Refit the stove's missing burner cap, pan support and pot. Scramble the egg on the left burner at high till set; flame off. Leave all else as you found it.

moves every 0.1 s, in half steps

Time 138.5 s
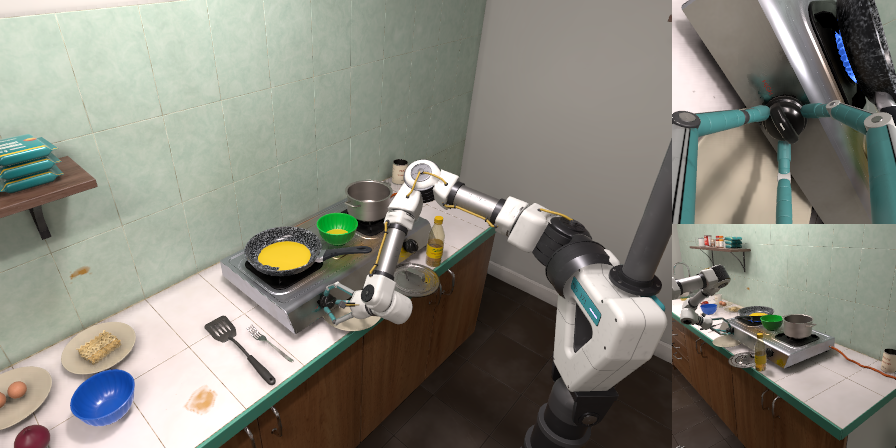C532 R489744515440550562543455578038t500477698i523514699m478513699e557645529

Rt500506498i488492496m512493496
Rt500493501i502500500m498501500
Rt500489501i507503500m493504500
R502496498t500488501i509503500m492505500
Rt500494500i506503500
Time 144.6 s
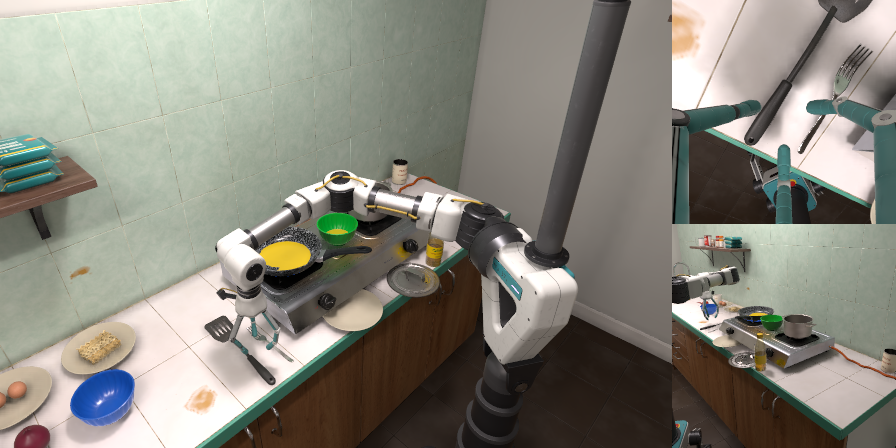C532 R438740467498600504572498570057t500465699i530517699m470518699e500652528

R497556492e498530496
R502544496496502500500
R504530496
R504518498
hold
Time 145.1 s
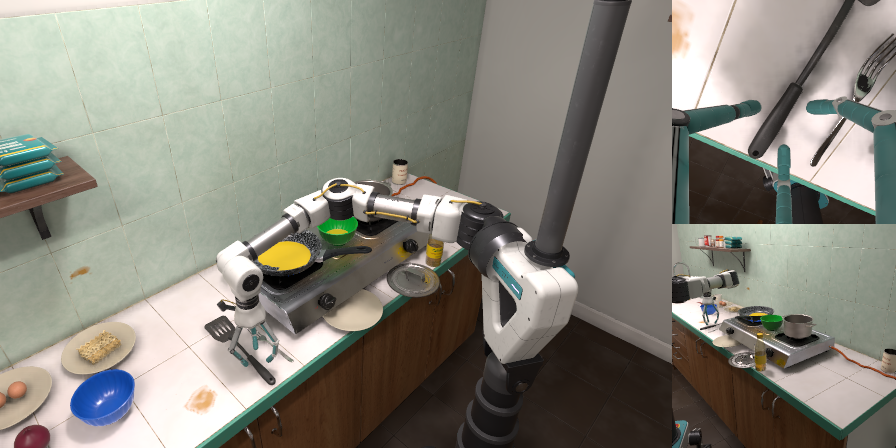C532 R437750466500600500574500568057t500465699i530517699m470518699e499657527

hold
hold
R502500498500502500500
R502504498500504500500
R502510498500504502500
R502514498500504502500
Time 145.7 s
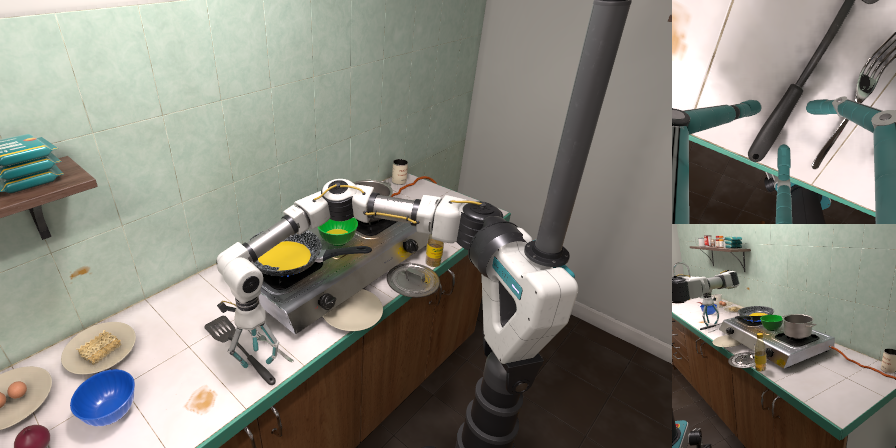C532 R437751466500600500575500567057t500465699i530517699m470518699e499658527

R502518498
R502520498500502500500
R502518498
R502514498
R502510498
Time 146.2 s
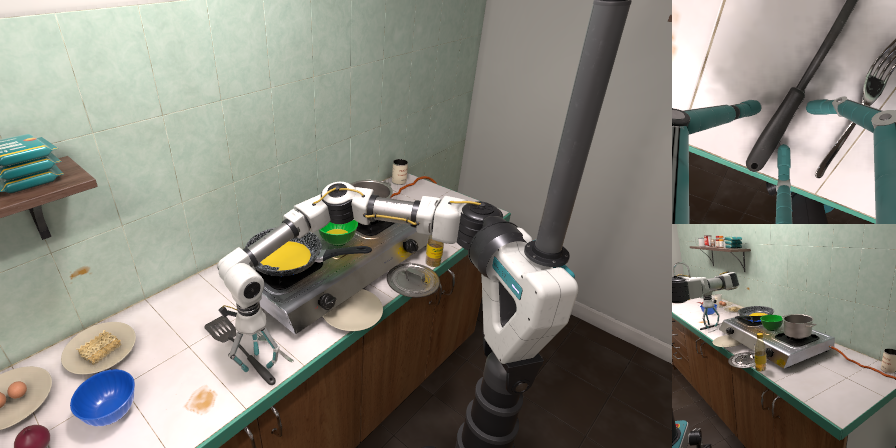C532 R437755466500600500576500565057t500465699i530517699m470518699e499660526

R502506498
hold
hold
Rt500502500i498499500m502499500
Rt500508500i493496500m507496500
Rt500511500i490494500m510494500
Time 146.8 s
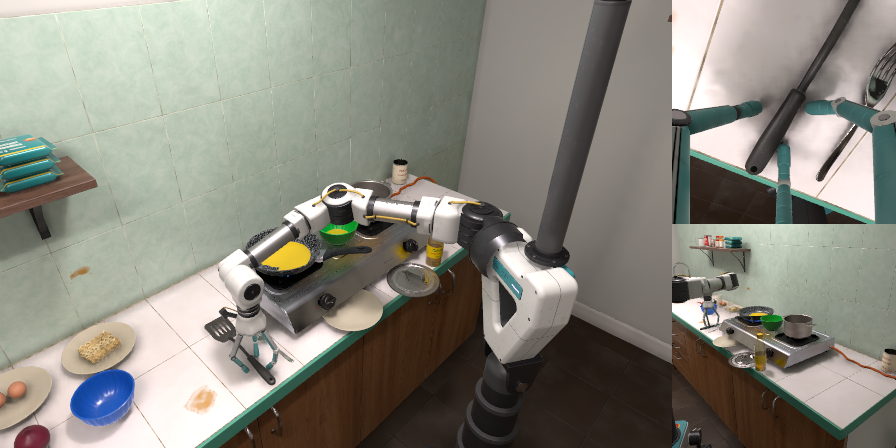C532 R437756466500600500576500566051t500469699i527516699m472516699e499660526

Rt500511500i490494500m510494500
Rt500511500i490494500m510494500
Rt500502500i500499500m501499500
Rt500514495i484490493m518489493
Rt500529488i466480482m535478482
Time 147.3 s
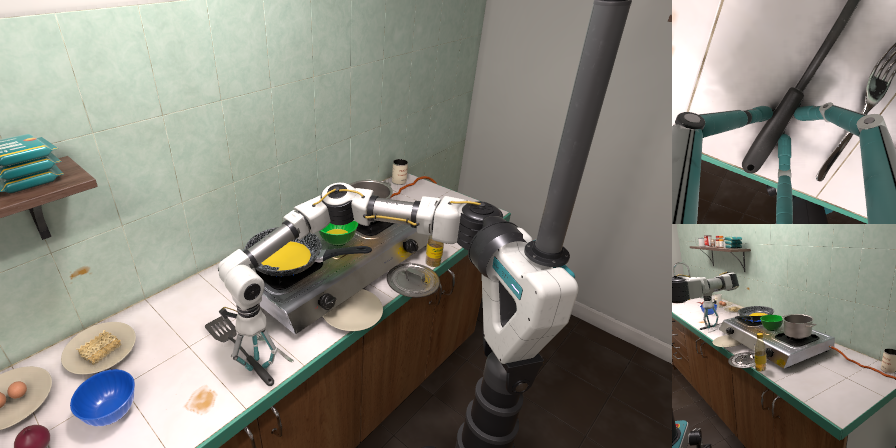C532 R437756466500600500576500566026t500480699i515509698m484511699e499660526

Rt500539481i455473472m545472472
Rt500540481i467473479m531473480
R502492498t500543480i469471480m528471481
R502488498t500540482i469470480m527470482
R502480498i470469480
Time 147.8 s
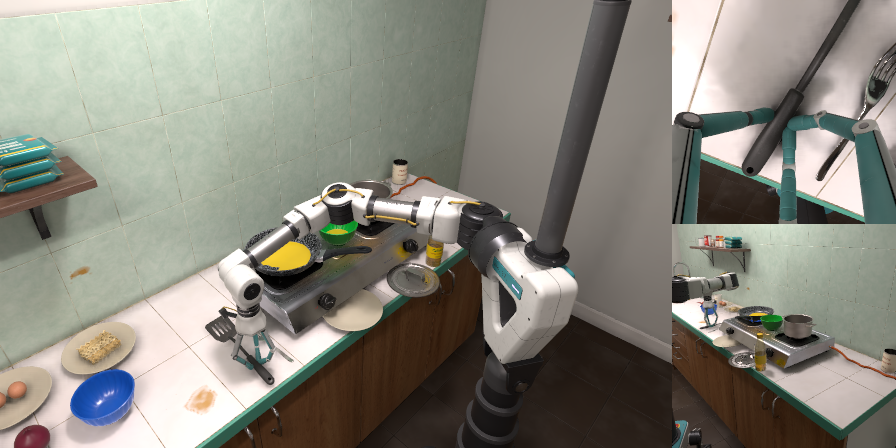C532 R437756466500600500575500566012t500481698i504508695m496509695e499660526

R504470498
R504460498t500541481i471469479m526469481
R504450498
R502448498t500542481i472468480m525469482
R502456500
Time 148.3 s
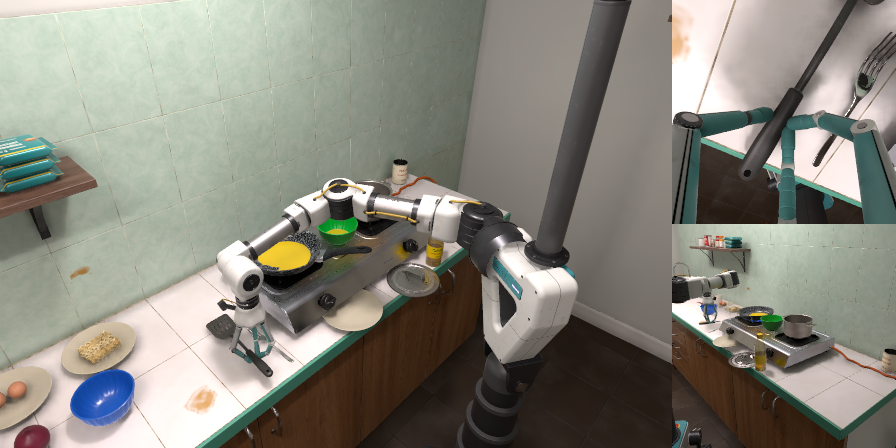C532 R437748466500600500575500566012t500480698i504507695m496508695e499657528

R502466500i474468480m523469482
R502480500
Ri475467480m522468483
R502494498
Rt500543480i476467481m520468484
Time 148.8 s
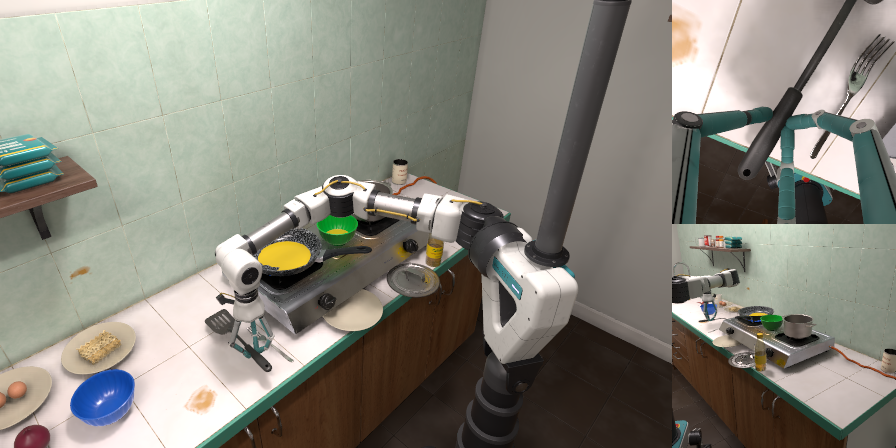C532 R437744466500600500576500566012t500480698i504507695m496507695e500655528

hold
R504494498i478467482m518469485
R504486502500502500500
R506470506498504500500t500545480i479467482m517469486
R509446513494506500500
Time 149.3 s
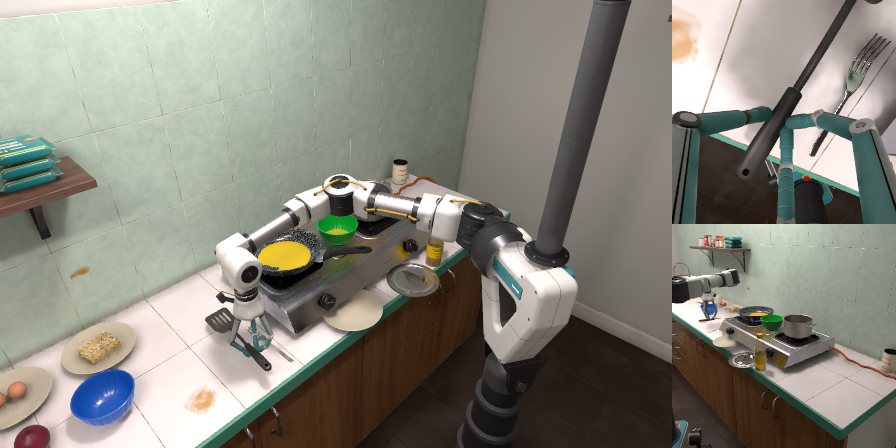C532 R437742466500600499576500565011t500479698i504506695m496506695e500654529

R513422519490508499500i480467483m516468486
R514400525486510497500
R516386531486512495500
R518376531484512495500
R518372533484512495500e531464542
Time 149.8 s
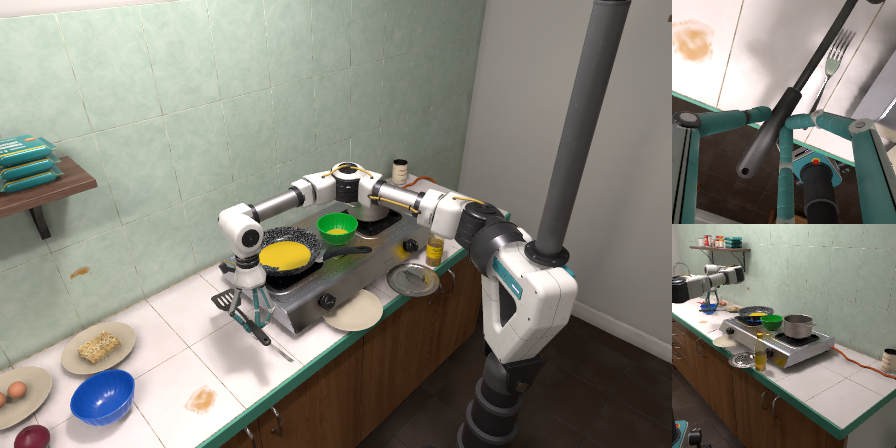C532 R440722472502599490581505559011t500479698i504505695m495506695e505648538

R520372533484514495500e532460538
R520374533484514495500
R522380538482516493500
R523384544478518493500
R529396554474520492500
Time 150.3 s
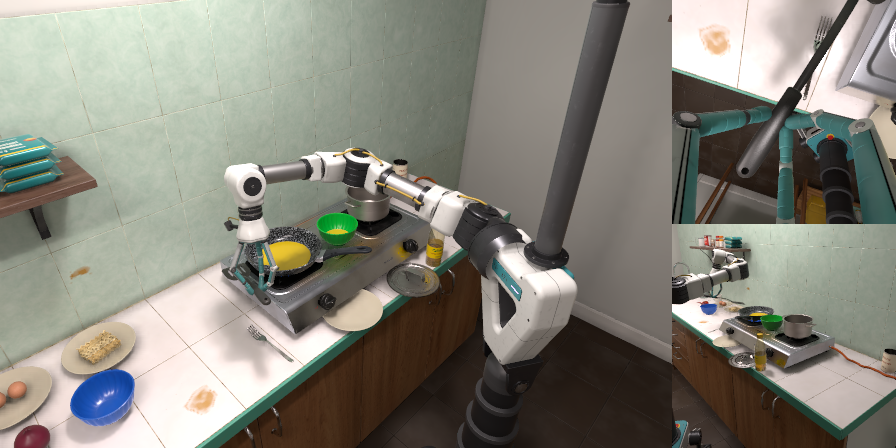C532 R444695479504597476587508548011t500479698i504505695m495506695e513641547

R534406562470524492500
R537418571467528490500t500546479m516469486
R539426575465530490500
R541432577463530490500
R541438575465530490500
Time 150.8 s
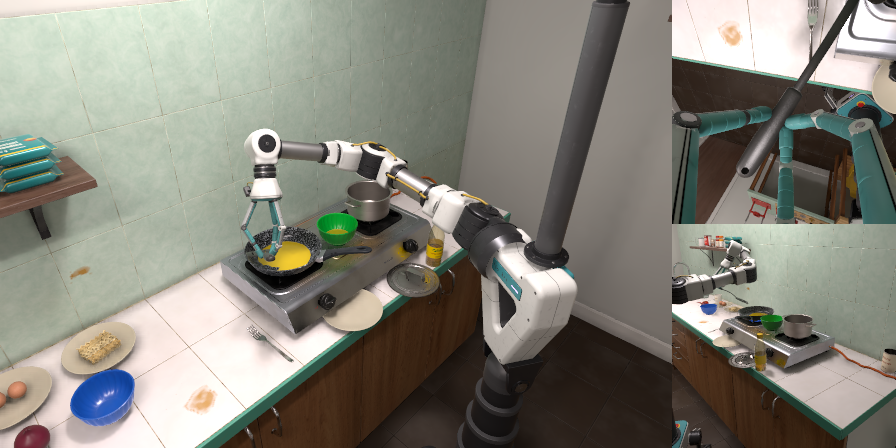C532 R450678491503589454595511529011t500479698i504505695m495506695e526644561

R540454567467526490500
R534474554470524492500
R528502534478518493500
R519526513484512495500
R513544491
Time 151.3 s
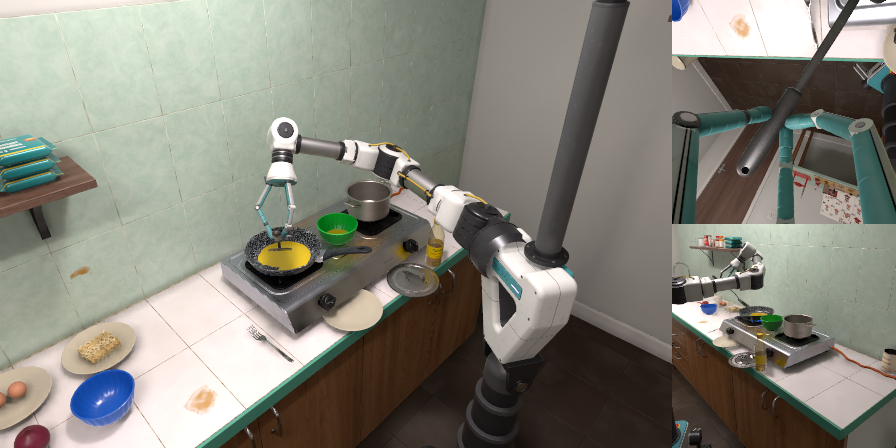C532 R456672503498576435599509509011t500479698i504505695m495506695e539650571

R507556478
R506556472e512512507
R506552474e510508507
R505544480
R505534486t500546478m515469487
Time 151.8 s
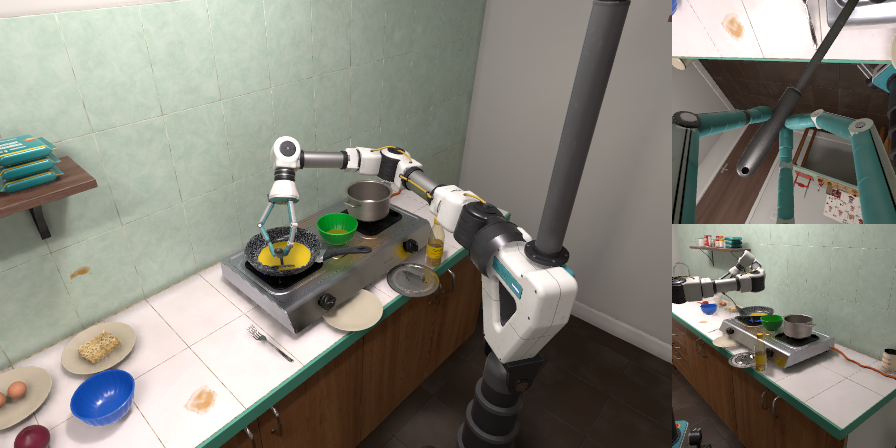C532 R458684498498575433599509507011t500479698i504505695m495506695e542652573

R503522490
R502512494
hold
hold
R504498498
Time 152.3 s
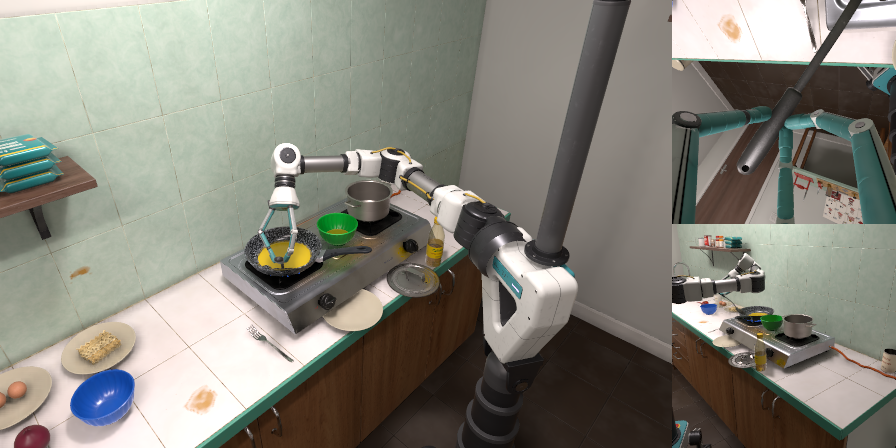C532 R458688497498575434599509507011t500478698i504505695m495506696e542653573

hold
hold
hold
hold
R501496510
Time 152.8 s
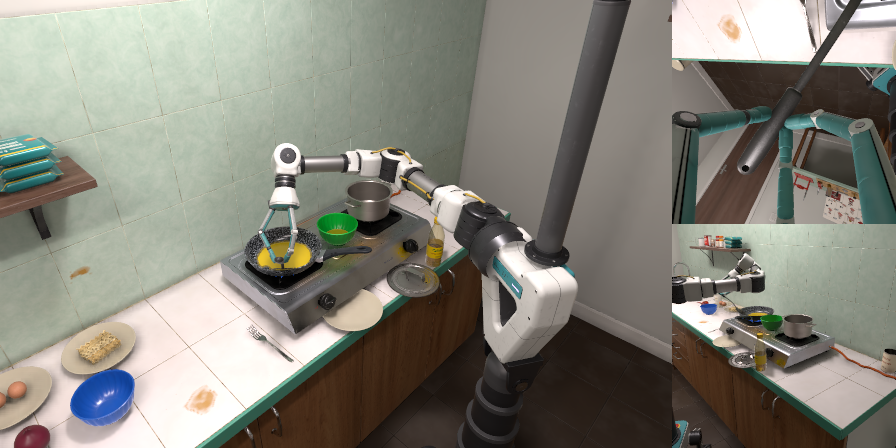C532 R458688497498575434599509507011t500478698i504505695m495506696e542653573

R500496524t500547477
R499498548
R500498568
R499498580i481468484
R499494582t500544482i464476476m537476475
